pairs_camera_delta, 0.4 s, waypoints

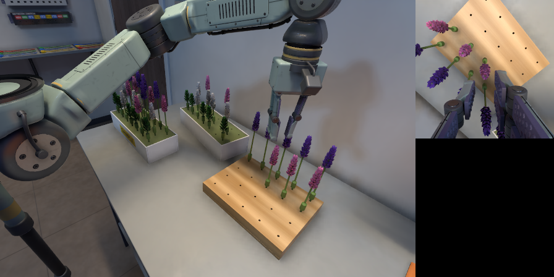R 163 -21 463, -3 83 56, -100 -4 1, 24. Base. Camera 461, 2 -82 -56

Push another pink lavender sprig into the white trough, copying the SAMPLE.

position x=-1 y=+39 z=+27
